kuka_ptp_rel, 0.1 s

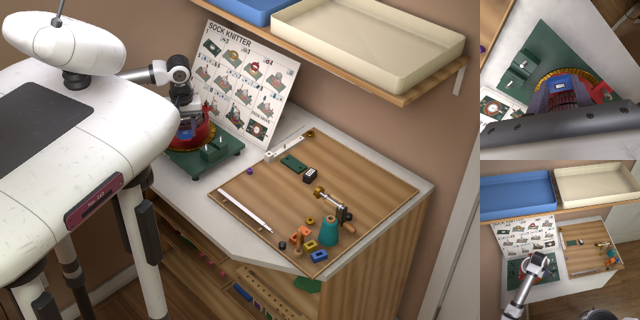R joints -81 94 80 129 80 95 92, 593 107 120, 0 0 -100, -64 77 0, 39. Torso joints 571. Base. Camera -428 -785 1179, 62 42 -66, 55 -84 -2

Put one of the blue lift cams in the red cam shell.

PTP_REL {A1 -0.06, A2 0.02, A3 -0.06, A4 0.08, A5 -0.03, A6 0.00, A7 -0.03}
GRIP(54.1)
